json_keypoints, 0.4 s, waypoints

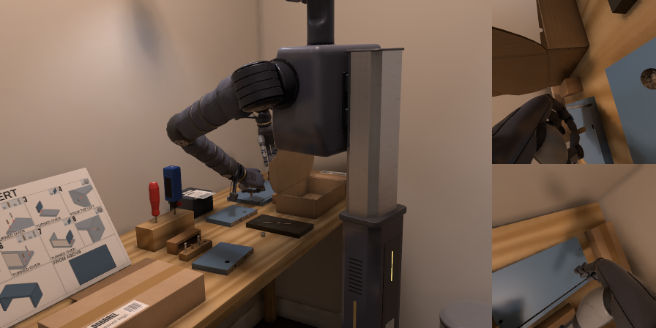R 550 -323 143, -41 31 -86, 50 -71 -49, 96, tips 15 -12 123, 21 106 124, 4 106 125, -13 107 122, -28 104 102. L 510 -193 48, 63 -47 -62, 63 78 5, 0, tips 18 -36 106, 19 -54 108, 6 -43 67, -10 -42 60, -22 -40 54. Base. Camera -713 1053 569, 69 -69 -23, -71 -70 -4
{"right": {"points": [599.1, -359.8, 246.3, 521.2, -281.7, 171.4, 579.7, -364.2, 114.5], "thumb": [15.0, -12.0, 123.1], "index": [21.1, 105.7, 124.2], "middle": [4.0, 106.3, 125.3], "ring": [-12.5, 106.7, 121.6], "little": [-28.1, 104.4, 102.2]}, "left": {"points": [434.7, -136.6, 121.6, 516.7, -185.4, 48.2, 504.1, -200.9, 47.2], "thumb": [17.9, -35.6, 105.8], "index": [18.8, -53.5, 108.1], "middle": [6.4, -43.4, 67.3], "ring": [-10.4, -41.8, 59.8], "little": [-21.9, -40.5, 54.1]}, "base": [0.0, 0.0, 0.000]}

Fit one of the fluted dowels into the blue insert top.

{"right": {"points": [599.2, -359.7, 246.3, 521.3, -281.7, 171.4, 579.8, -364.2, 114.5], "thumb": [14.9, -12.0, 123.1]}, "left": {"points": [434.8, -137.1, 116.4, 516.7, -185.8, 42.6, 503.9, -201.6, 41.7], "thumb": [18.0, -37.8, 104.7], "index": [18.9, -50.5, 106.6], "middle": [6.3, -44.1, 67.0], "ring": [-10.5, -41.9, 59.9], "little": [-21.5, -40.4, 54.1]}, "base": [0.0, 0.0, -0.001]}
